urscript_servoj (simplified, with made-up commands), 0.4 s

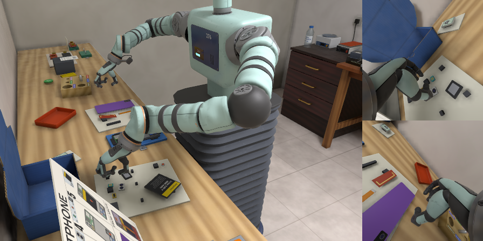R joints 7 79 -15 134 66 -77 76, 389 -330 100, 0 0 -100, 100 0 0, 25, tips 13 13 91, 14 64 92, 5 37 62. L joints 64 65 -78 109 56 -61 87, 510 214 44, 0 -1 -100, -99 12 0, 12, tips 14 -21 90, 15 -55 91, 5 -36 63. Torso joints 289. Base. Camera 625 878 585, -39 -78 -49, -89 45 -1
right: servoj([0.1232, 1.3832, -0.2581, 2.3327, 1.1495, -1.3383, 1.3270])
right: rq_move(177)
right: set_thumb([0.013, 0.013, 0.091])
right: set_index([0.014, 0.064, 0.092])
right: set_middle([0.005, 0.037, 0.062])
left: servoj([1.1092, 1.1270, -1.3550, 1.8978, 0.9734, -1.0720, 1.5256])
left: rq_move(216)
left: set_thumb([0.014, -0.021, 0.090])
left: set_index([0.015, -0.055, 0.091])
left: set_middle([0.005, -0.036, 0.063])
set_torso([0.289])
set_base([0.000, 0.000, 0.0000])

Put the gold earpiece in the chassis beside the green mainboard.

right: set_index([0.013, 0.065, 0.092])
right: set_middle([0.006, 0.037, 0.062])
left: servoj([1.0979, 1.1766, -1.3831, 1.8112, 0.9694, -0.9261, 1.3832])
left: rq_move(255)
left: set_thumb([0.015, -0.028, 0.088])
left: set_index([0.016, -0.048, 0.089])
left: set_middle([0.005, -0.037, 0.062])
set_base([0.000, 0.000, 0.0001])
